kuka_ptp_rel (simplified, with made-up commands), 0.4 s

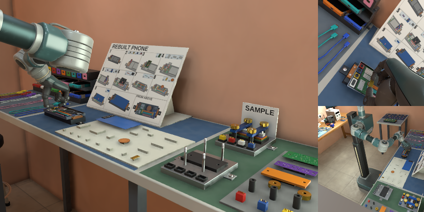R joints 71 5 -95 91 35 -83 93, 513 158 33, -4 3 -100, 100 -1 -4, 8, tips 17 30 106, 18 63 108, 6 44 65, -10 42 58, -22 40 53. Torso joints 685. Base. Camera -48 -876 332, 72 65 -25, 68 -74 1

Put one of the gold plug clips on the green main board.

PTP_REL {A1 -0.74, A2 -0.04, A3 -0.38, A4 -0.78, A5 -0.74, A6 0.81, A7 -0.02}
GRIP(0.0)
